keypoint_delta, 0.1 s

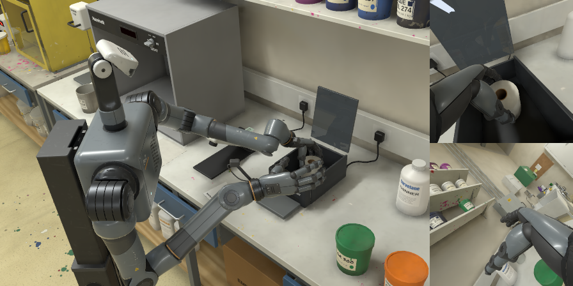R 167 828 1060, 70 0 72, 69 -25 -68, 96, tips 17 -13 122, 29 106 124, 6 107 125, -18 107 121. L 266 1147 1466, 25 93 -27, -74 0 -68, 73, tips 17 1 124, 27 -88 125, 6 -89 125, -16 -83 121. Camera 1234, -5 57 82, 100 10 0

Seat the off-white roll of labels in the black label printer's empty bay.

R499500500501499500501499500 L499508500512500509489500489t500490501i499508500m500505499r500499500
